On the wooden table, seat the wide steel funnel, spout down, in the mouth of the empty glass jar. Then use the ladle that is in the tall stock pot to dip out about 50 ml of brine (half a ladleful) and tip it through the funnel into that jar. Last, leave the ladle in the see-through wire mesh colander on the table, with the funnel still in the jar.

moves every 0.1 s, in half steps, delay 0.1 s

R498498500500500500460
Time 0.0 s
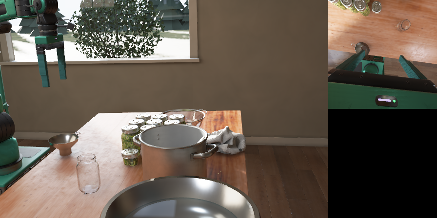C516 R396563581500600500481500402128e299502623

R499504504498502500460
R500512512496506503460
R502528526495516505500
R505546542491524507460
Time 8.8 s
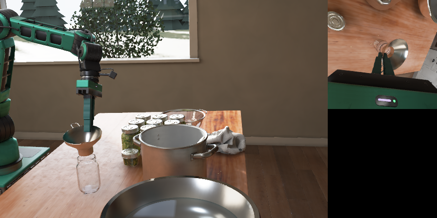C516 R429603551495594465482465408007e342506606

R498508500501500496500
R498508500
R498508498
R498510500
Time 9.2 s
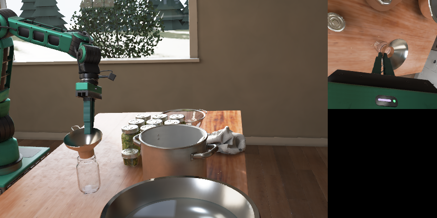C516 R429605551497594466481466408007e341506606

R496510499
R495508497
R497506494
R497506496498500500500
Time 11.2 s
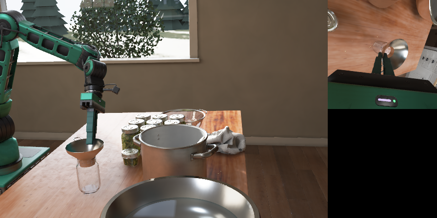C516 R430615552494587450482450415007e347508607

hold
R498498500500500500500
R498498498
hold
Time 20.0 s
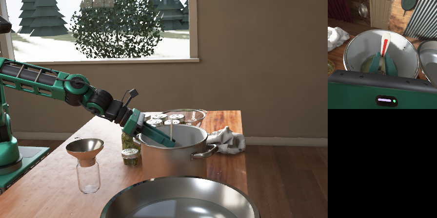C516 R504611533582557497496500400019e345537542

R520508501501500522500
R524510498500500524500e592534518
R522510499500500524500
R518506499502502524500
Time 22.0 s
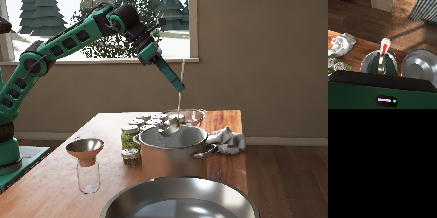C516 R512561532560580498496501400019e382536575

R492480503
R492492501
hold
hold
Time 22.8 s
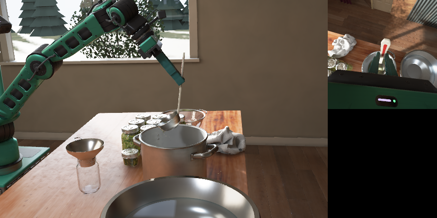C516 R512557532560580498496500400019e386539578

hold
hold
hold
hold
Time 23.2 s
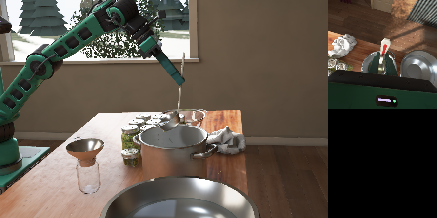C516 R512557532560580498496500400019e386539578

hold
hold
hold
hold
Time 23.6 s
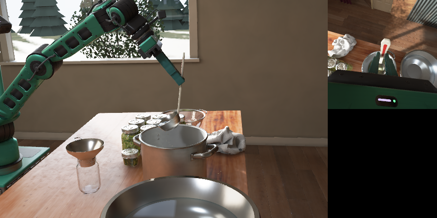C516 R512557532560580498496500400019e386539578

hold
hold
hold
hold
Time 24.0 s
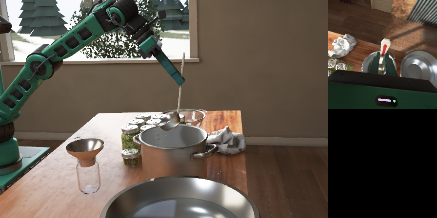C516 R512557532560580498496500400019e386539578

hold
hold
hold
hold
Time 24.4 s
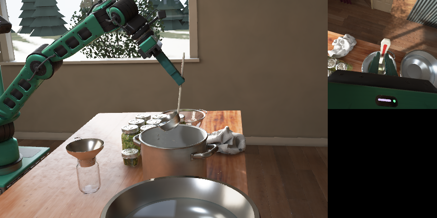C516 R512557532560580498496500400019e386539578

hold
hold
hold
hold
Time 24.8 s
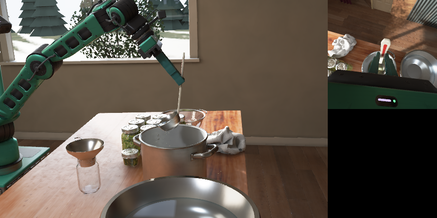C516 R512557532560580498496500400019e386539578

hold
hold
hold
hold
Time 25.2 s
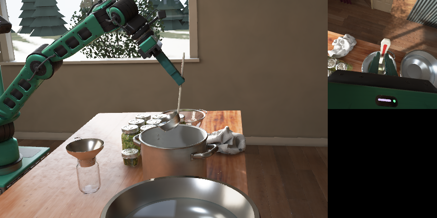C516 R512557532560580498496500400019e386539578

hold
hold
hold
hold
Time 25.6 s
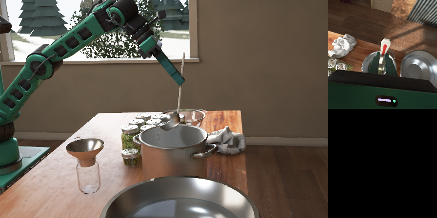C516 R512557532560580498496500400019e386539578

hold
hold
hold
hold
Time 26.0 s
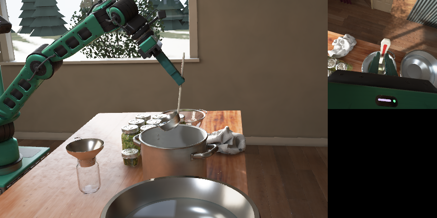C516 R512557532560580498496500400019e386539578

hold
hold
hold
hold
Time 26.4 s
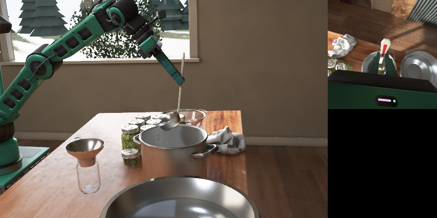C516 R512557532560580498496500400019e386539578

hold
hold
hold
hold
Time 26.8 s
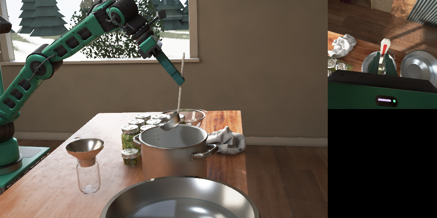C516 R512557532560580498496500400019e386539578

hold
hold
hold
hold
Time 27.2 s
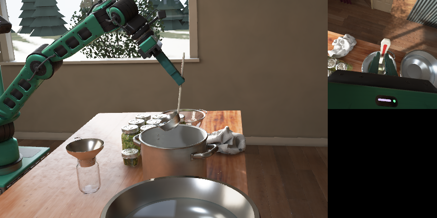C516 R512557532560580498496500400019e386539578

hold
hold
hold
hold
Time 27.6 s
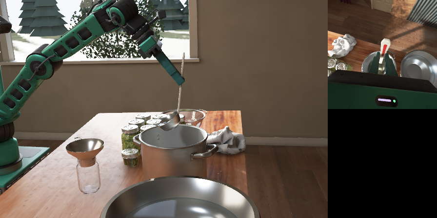C516 R512557532560580498496500400019e386539578

hold
hold
hold
hold
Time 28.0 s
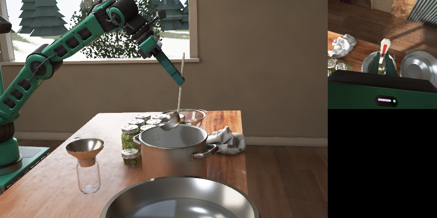C516 R512557532560580498496500400019e386539578

hold
hold
R488500500501500496500
R484498501501500492500
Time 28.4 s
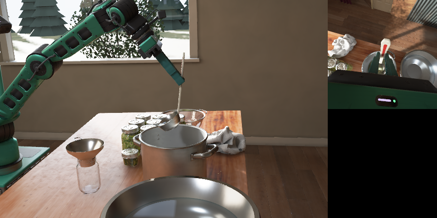C516 R513557532560580498496500400019e386539578

R482494499500500490500e485496480
R482496503501500492500e493504483
Re508514489
R488498502500500498500
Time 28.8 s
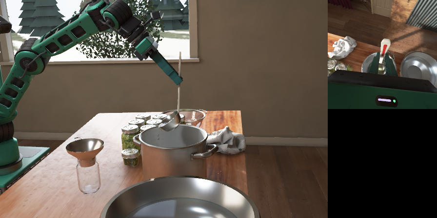C516 R511557533565576498496501400019e378534574

hold
hold
hold
hold
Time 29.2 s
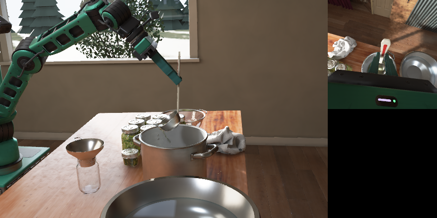C516 R510557532565576498496500400019e376533573

hold
hold
hold
hold
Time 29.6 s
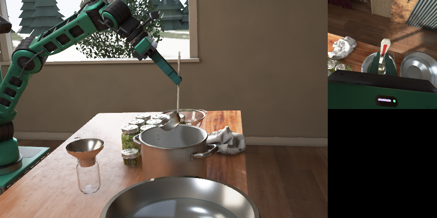C516 R510557532565576498496500400019e376533573

hold
hold
hold
hold
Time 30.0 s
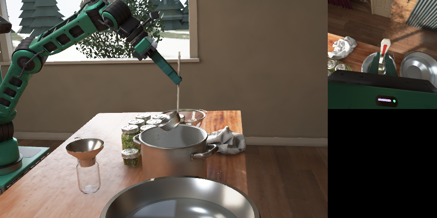C516 R510557532565576498496500400019e376533573

hold
hold
hold
hold
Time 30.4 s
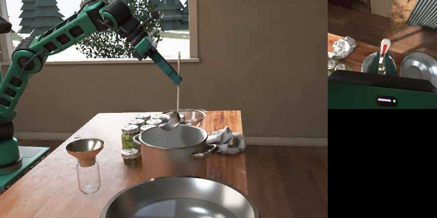C516 R510557532565576498496500400019e376533573

hold
hold
hold
hold
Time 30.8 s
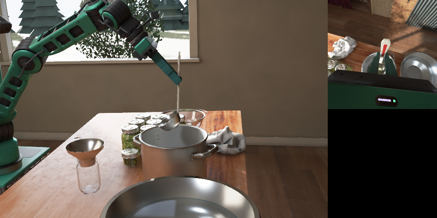C516 R510557532565576498496500400019e376533573

hold
hold
hold
hold
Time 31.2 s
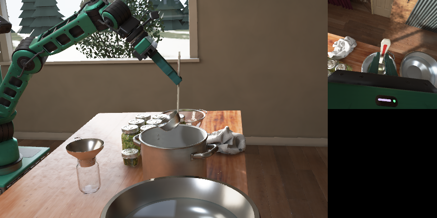C516 R510557532565576498496500400019e376533573

hold
hold
hold
hold
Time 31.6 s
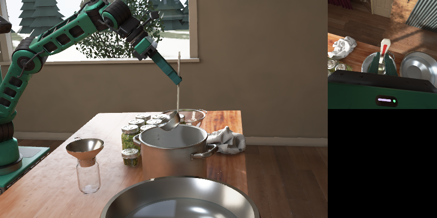C516 R510557532565576498496500400019e376533573

hold
hold
hold
hold
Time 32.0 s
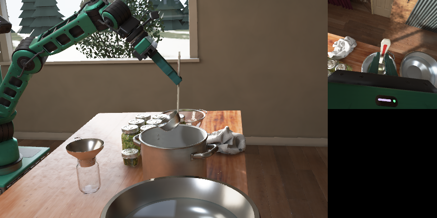C516 R510557532565576498496500400019e376533573

hold
hold
R492500501500500502500
R492502503501500504500
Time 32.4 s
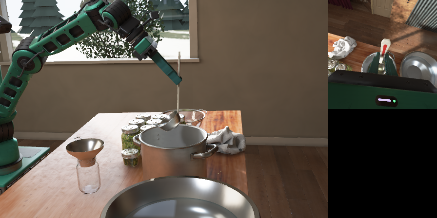C516 R510557532564577498496500400019e377533574

R491504506501500508500
R485504504502498510500e568552520
R475504510499494508500e546536509
R465502510499488504500
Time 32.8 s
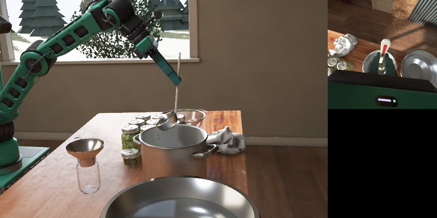C516 R509557533560580499497501400019e382536576

R451500512500482500500
R444504515502478500500
R432498521502474500500
R429500523502470500500
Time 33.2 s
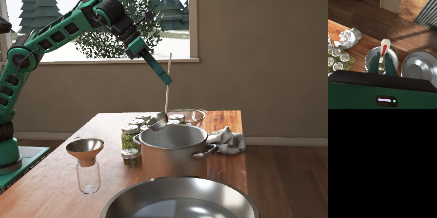C516 R501557536559580506511500401019e373531572

R423500522500468500500
R421500523500468500500
R419502525500466500500
R419504523502468502500
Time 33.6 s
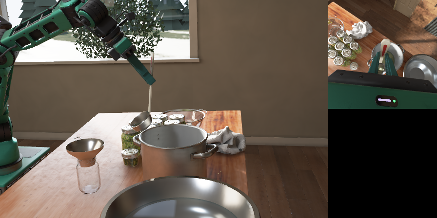C516 R486558541556580519533499406019e355525564

R415506524502466502500
R411508524502466500500
R408510523502466500500
R408512523502466502500
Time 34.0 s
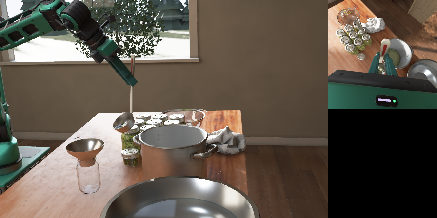C516 R467560547550580533556499417019e336523556

R410514522500466502500
R412514522500468502500
R420514519500470500500
R428512516502474500500
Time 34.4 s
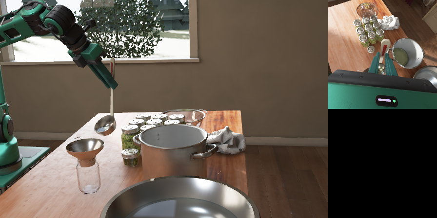C516 R452562551541581542572499430019e327522554

R437510512502478502500
R445508511502480502500
R457506509500484500500
R464504506500488500500
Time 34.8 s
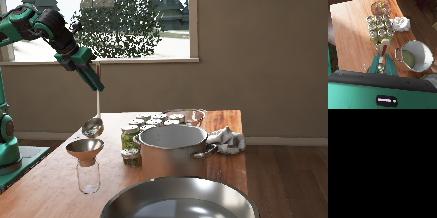C516 R440565553534581548582499443019e317523551

R477502506500492500500
R485502504
R490500502500498502500
hold
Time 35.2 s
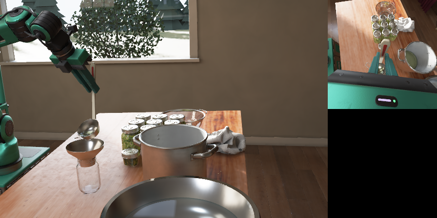C516 R437566554532581549584500446019e315523551

hold
hold
hold
hold
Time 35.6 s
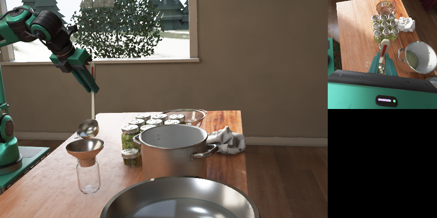C516 R437566554531581550585500447019e316523552

R494498501
hold
hold
hold
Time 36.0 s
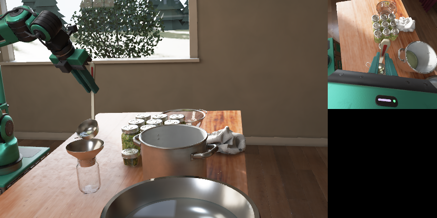C516 R437566554531581550585500447019e316523552

hold
hold
hold
hold
